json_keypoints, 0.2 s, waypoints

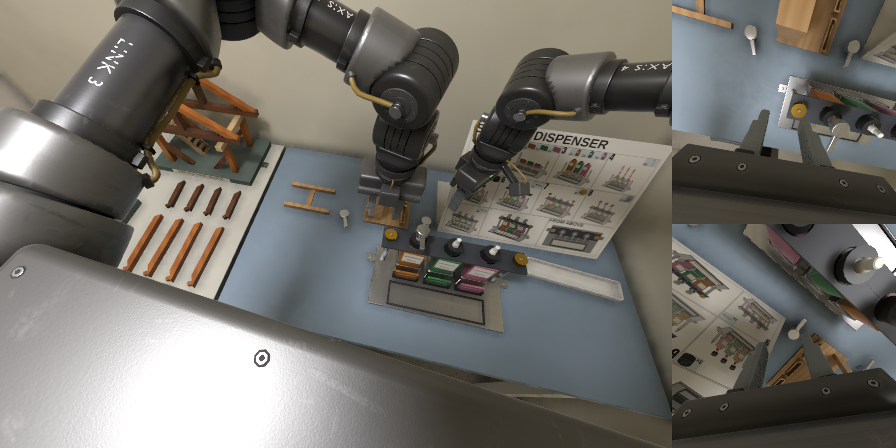R 571 -149 160, -1 0 -100, -81 58 0, 44. L 450 20 211, 0 0 -100, 8 -100 0, 38. Base. Camera 117 21 677, 50 15 -85, 29 -96 0
{"right": {"points": [571.7, -148.9, 280.5, 597.2, -167.7, 160.4, 544.9, -130.4, 160.6]}, "left": {"points": [449.3, 20.2, 331.5, 451.9, -9.0, 211.5, 447.3, 49.1, 211.4]}, "base": [0.0, 0.0, 0.000]}

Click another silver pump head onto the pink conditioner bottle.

{"right": {"points": [584.0, -124.2, 260.5, 615.9, -129.7, 140.6, 552.7, -118.5, 140.4]}, "left": {"points": [449.8, 20.5, 331.5, 451.8, -9.0, 211.5, 447.4, 49.1, 211.4]}, "base": [0.3, 0.0, 0.000]}
